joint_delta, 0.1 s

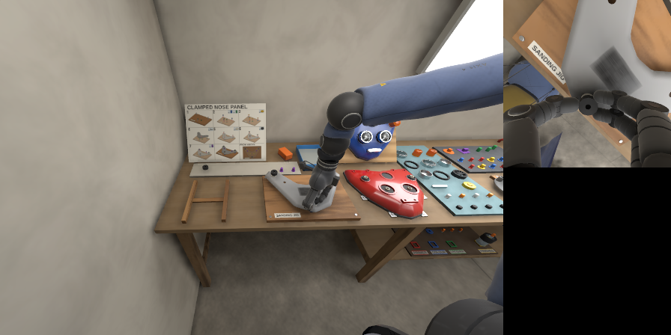R joints 129 56 -132 137 -70 8 -143, 529 -324 70, 0 0 -100, 61 -80 0, 20, tips 0 -23 158, 15 19 160, -15 20 160. Torso joints 623. Base. Camera 139 -22 599, 76 -13 -64, -17 -99 0

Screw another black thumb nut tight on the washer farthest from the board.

R499500502499500501735485t500506498i500496498m500496498
